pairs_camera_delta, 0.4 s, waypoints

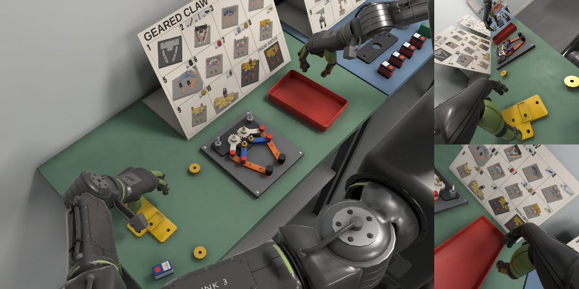R 267 -205 1163, 0 57 82, -86 -41 29, 36, tips 15 21 124, 23 72 126, 7 72 125, -10 40 66, -21 39 60. L -155 136 954, 1 57 82, -58 67 -46, 86, tips 15 4 125, 24 -97 125, 7 -98 125, -10 -40 66, -21 -39 60. Base. Camera 915, 0 -57 -82

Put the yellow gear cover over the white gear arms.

R: position x=+0 y=+0 z=+0 rotation rx=+0.0 ry=+0.0 rz=+0.0 grip=+1 thumb thumb_x=+0 thumb_y=+0 thumb_z=+0 index index_x=+0 index_y=+0 index_z=+0 middle middle_x=+0 middle_y=+0 middle_z=+0 ring ring_x=+0 ring_y=+0 ring_z=+0 little little_x=+0 little_y=+0 little_z=+0 | L: position x=-12 y=+24 z=+9 rotation rx=+0.1 ry=+3.8 rz=+5.4 grip=-1 thumb thumb_x=+0 thumb_y=+0 thumb_z=+0 index index_x=+0 index_y=+0 index_z=+0 middle middle_x=+0 middle_y=+1 middle_z=+0 ring ring_x=+0 ring_y=+0 ring_z=+0 little little_x=+0 little_y=+0 little_z=+0 | base forward=+0 left=+0 turn_left=+0.0
